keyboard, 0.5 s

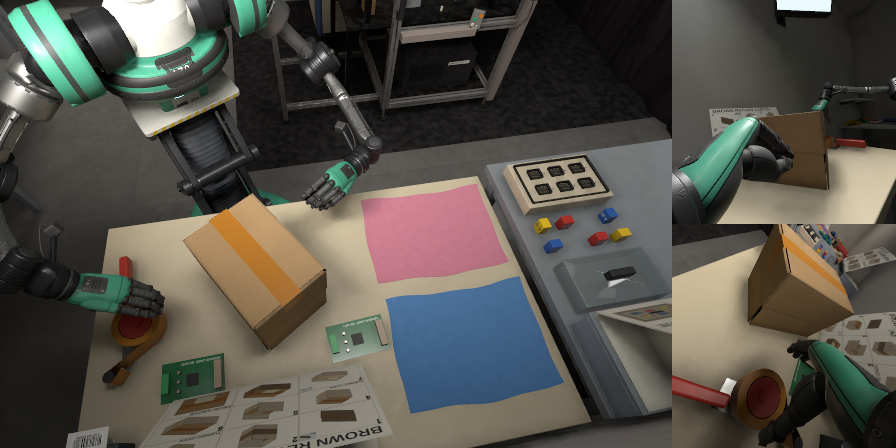R -448 785 264, -7 99 -11, 99 9 15, 96, tips 15 -19 119, 21 115 119, 4 114 121, -13 115 117, -28 112 97. L -70 790 551, -77 51 -39, 10 69 71, 0, tips 15 -42 124, 21 -52 126, 4 -50 125, -12 -51 122, -28 -53 110. Base. Camera 1711, 0 86 51, 100 0 0

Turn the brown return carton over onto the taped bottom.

R> d38 r26 w13 i14 q5 l9 x12 thumb 0 10 3 index 0 -18 3 middle 0 -20 1 ring 0 -20 2 little 1 -14 8
